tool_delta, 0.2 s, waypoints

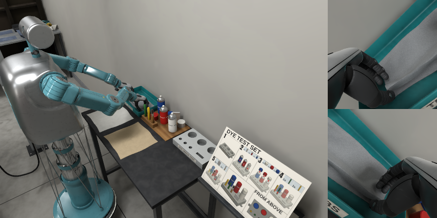R -199 1011 1464, 7 100 5, 81 -9 58, 25, tips 15 26 124, 21 66 125, 4 67 126. L -313 1011 1635, 7 100 5, -81 9 -58, 25, tips 15 -27 124, 21 -66 125, 4 -67 125. Base. Camera 1038, -2 57 82, 100 4 0

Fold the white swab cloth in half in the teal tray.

R500500491500500500501t500500500i500500500m500500500 L500500492500500500501t500500500i500500500m500501500 B500500500
